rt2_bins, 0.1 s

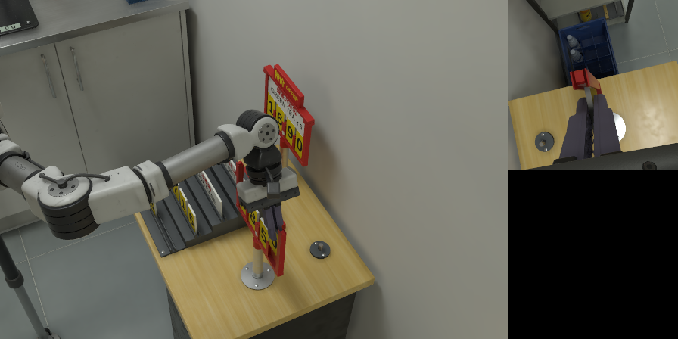R 814 -253 255, 11 -41 -91, -97 -26 0, 4. Camera 623 -1024 1288, 13 67 -73, 99 -17 1

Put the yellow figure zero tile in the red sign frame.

0 128 128 119 128 128 128 255
